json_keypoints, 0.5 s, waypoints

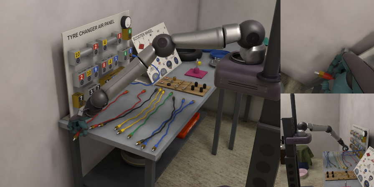R 678 386 787, -1 8 -100, 100 1 -1, 12, tips 18 28 106, 18 66 108, 7 44 74, -10 41 65, -22 40 58. Base. Camera -173 1310 1616, 44 -78 -45, -87 -50 1
{"arm": {"points": [679.2, 376.4, 906.3, 662.6, 385.3, 786.7, 694.1, 385.7, 786.6], "thumb": [17.8, 28.3, 106.4], "index": [17.6, 65.7, 107.5], "middle": [6.7, 43.9, 73.9], "ring": [-9.9, 40.9, 64.6], "little": [-21.6, 39.7, 58.2]}, "base": [0.0, 0.0, 0.000]}

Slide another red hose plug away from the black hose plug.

{"arm": {"points": [647.0, 307.0, 975.8, 633.3, 340.8, 860.4, 664.6, 337.9, 860.1], "thumb": [17.6, 27.9, 105.9], "index": [17.6, 65.8, 107.6], "middle": [6.7, 44.0, 74.1], "ring": [-9.9, 40.0, 65.9], "little": [-20.8, 38.7, 59.8]}, "base": [-0.1, 0.0, 0.000]}
